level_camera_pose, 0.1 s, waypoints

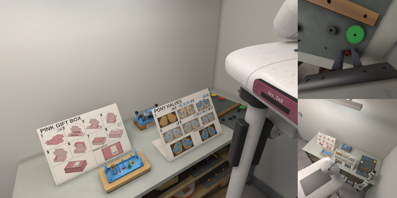R 686 701 1047, 0 100 0, 44 0 90, 25. Base. Camera 730, -4 46 89, 100 9 0
R671675512500600500544500590025 B500500500

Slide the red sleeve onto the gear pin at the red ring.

R671675512500600500543500590000
